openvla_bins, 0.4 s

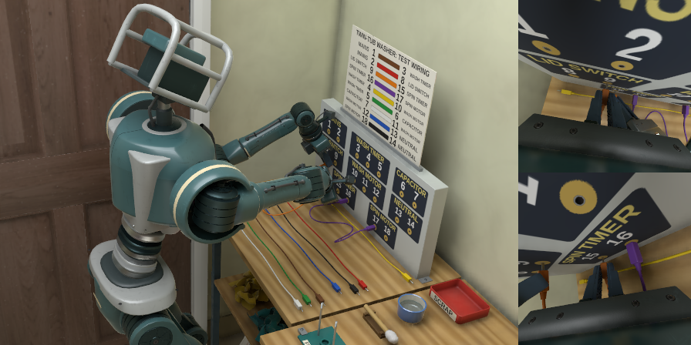R 231 60 2159, 30 20 93, 27 92 -29, 11. L 217 -35 2148, 42 66 62, 40 47 -78, 11. Base. Camera 1149, 5 -87 -49

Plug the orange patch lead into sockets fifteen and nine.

143 126 134 128 128 128 0 143 125 134 128 128 128 0 128 128 128
